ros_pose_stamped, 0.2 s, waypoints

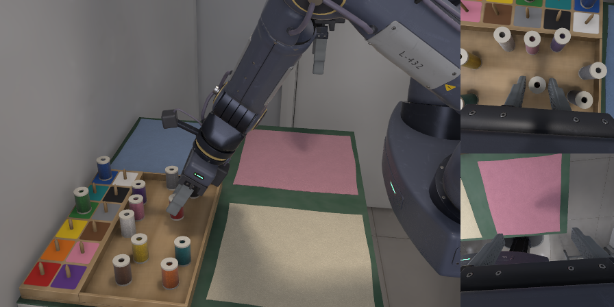R 315 -203 221, 0 0 -100, 0 -100 0, 110. L 555 90 42, 50 0 -87, 0 -100 0, 36. Base. Camera 365 810 570, 11 -86 -50, -99 -13 1
right_pose: {position: {x: 0.3151, y: -0.2028, z: 0.2206}, orientation: {x: 1.000, y: 0.000, z: -0.001, w: 0.000}}
right_gripper: {position: 0.1100}
left_pose: {position: {x: 0.5547, y: 0.0902, z: 0.0419}, orientation: {x: -0.966, y: 0.000, z: -0.258, w: 0.002}}
left_gripper: {position: 0.0364}
base: {forward: 0.0000, left: 0.0000, turn_left: 0.000}

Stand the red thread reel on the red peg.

right_pose: {position: {x: 0.3150, y: -0.2027, z: 0.2206}, orientation: {x: 1.000, y: 0.000, z: -0.001, w: 0.001}}
left_pose: {position: {x: 0.5547, y: 0.0904, z: 0.0418}, orientation: {x: -0.966, y: 0.000, z: -0.258, w: 0.001}}
left_gripper: {position: 0.0334}
base: {forward: 0.0001, left: 0.0001, turn_left: 0.000}
